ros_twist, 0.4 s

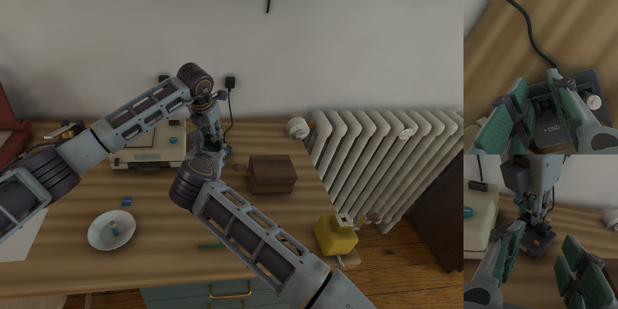R 627 312 120, 77 46 -44, 51 -86 0, 50. L 749 416 63, 35 3 -94, 7 -100 0, 26. Camera 219 -31 603, 61 41 -67, 61 -78 8

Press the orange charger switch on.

right_twist: {linear: {x: 0.003, y: 0.010, z: -0.010}, angular: {x: 0.00, y: -0.01, z: -0.04}}
right_gripper: {position: 0.050}
left_twist: {linear: {x: 0.000, y: -0.001, z: -0.002}, angular: {x: 0.00, y: 0.00, z: 0.00}}
left_gripper: {position: 0.016}
